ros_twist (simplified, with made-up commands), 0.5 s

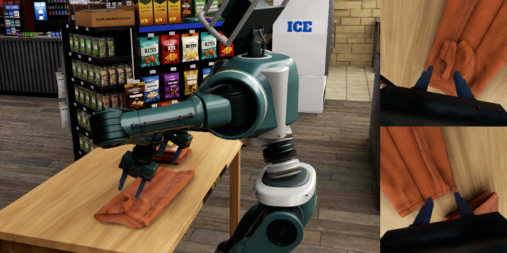R 390 -193 71, 40 2 -92, 90 -16 39, 50. L 405 119 70, 40 -1 -92, -92 -9 -39, 50. Base. Camera -203 1334 688, 30 -91 -29, -95 -30 -2

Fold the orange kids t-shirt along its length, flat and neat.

right_twist: {linear: {x: -0.021, y: 0.002, z: 0.023}, angular: {x: 0.16, y: 0.16, z: -0.43}}
right_gripper: {position: 0.050}
left_twist: {linear: {x: 0.018, y: -0.005, z: 0.012}, angular: {x: -0.15, y: 0.26, z: 0.43}}
left_gripper: {position: 0.040}
cmd_vel: {linear: {x: 0.000, y: 0.000}, angular: {z: 0.000}}
